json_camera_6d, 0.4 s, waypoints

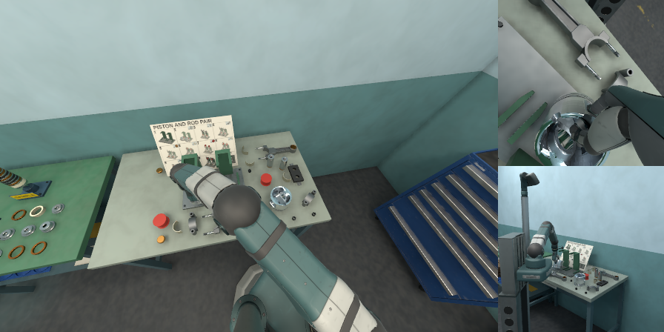R -262 110 823, -20 -13 97, 9 98 15, 0, tips 15 47 121, 20 52 125, 4 44 123. Base. Head 40 55. Camera 842, 0 -57 -82
{"arm": {"position": [-0.262, 0.110, 0.823], "rotation": [0.975, -0.121, 0.186, 0.093, 0.984, 0.151], "gripper": 0.000, "thumb": [0.015, 0.047, 0.121], "index": [0.020, 0.052, 0.125], "middle": [0.004, 0.044, 0.123]}, "base": [0.000, 0.000, 0.000], "head": [0.699, 0.961]}

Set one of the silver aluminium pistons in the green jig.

{"arm": {"position": [-0.258, 0.142, 0.827], "rotation": [0.967, -0.082, 0.243, 0.028, 0.976, 0.216], "gripper": 0.000, "thumb": [0.019, 0.069, 0.110], "index": [0.019, 0.031, 0.114], "middle": [0.005, 0.037, 0.119]}, "base": [0.000, 0.000, 0.000], "head": [0.698, 0.961]}
